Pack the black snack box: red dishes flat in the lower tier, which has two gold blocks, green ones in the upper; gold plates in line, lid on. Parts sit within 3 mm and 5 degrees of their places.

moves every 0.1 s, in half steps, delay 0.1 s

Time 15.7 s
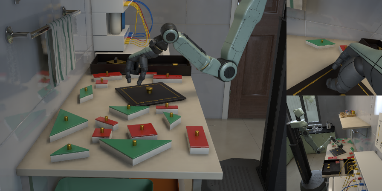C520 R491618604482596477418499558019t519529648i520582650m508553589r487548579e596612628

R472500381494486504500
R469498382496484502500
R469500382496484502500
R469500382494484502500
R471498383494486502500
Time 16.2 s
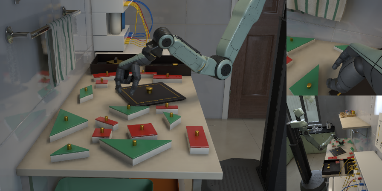C520 R483618570485594471411499545019t519529648i520582650m508553589r487548579e587605616

R471498383494486502500
R469498382494484504500
R469498382494484504500
R469500386494486502500
R469500388496486502500
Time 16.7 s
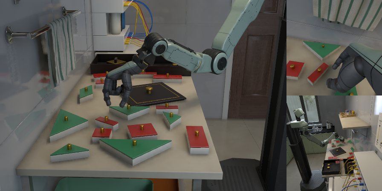C520 R476618540488593466406500533019t519529648i520582650m508553589r487548579e577593600

R473498399496488502500
R476496409494490502500
R479502427496490502500
R484508449496492502500
R489512473
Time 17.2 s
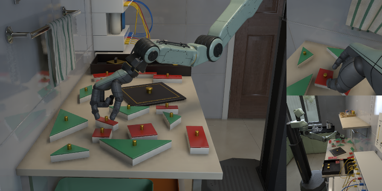C520 R469618509492592462402500520019t519529648i520582650m508553589r487548579e568576586

R492514492
R496510500
hold
hold
hold
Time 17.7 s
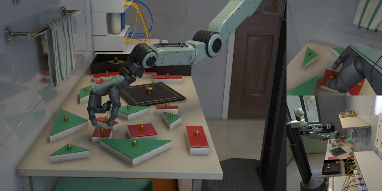C520 R468621505492591460402500519019t519529648i520582650m508553589r487548579e567572584

hold
R500502502i500498499
R498512502t500503500i500495500
R498522502t500504500i500495500
R498522500t500504500i500496500
R500518500t500504500i501494500
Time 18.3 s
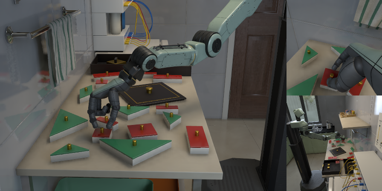C520 R467624505492591460402500519014t519532648i520578650m508553589r487548579e566572584

R500510500t500504500
Rt500504500i501495500
Rt500504500i501494500
Rt500504500i500495500
Rt500504500i500495500
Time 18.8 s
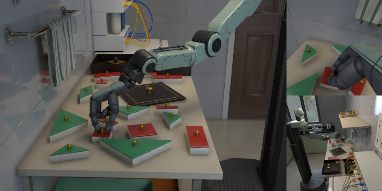C520 R467626505492591460402500519004t520538648i522570651m508553589r487548579e566572584

Rt500504500i500497500
Rt500502499i501496498
Rt500506498i501492497m500500497r500501497
Rt501508497i502490496m500500496r500500496
Ri502492498
